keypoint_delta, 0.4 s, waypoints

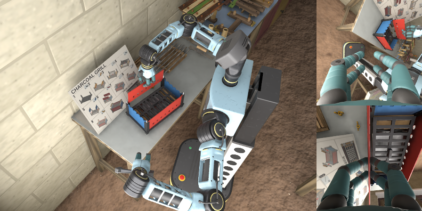R -31 1178 948, -5 100 -1, 68 3 -73, 0, tips 18 -6 129, 19 6 130, -19 6 130, -19 -6 130. L -29 1058 436, 7 77 64, 9 -64 76, 20, tips 19 18 131, 19 -18 131, -19 -18 131, -19 18 131. Base. Camera 2157, 2 83 56, 100 -3 0

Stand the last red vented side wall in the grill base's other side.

R495520496506500504506500504t500523486i500461465m500461465r500538467 L500500500501497504500502497i500500500m500500500r500500500 B500500500
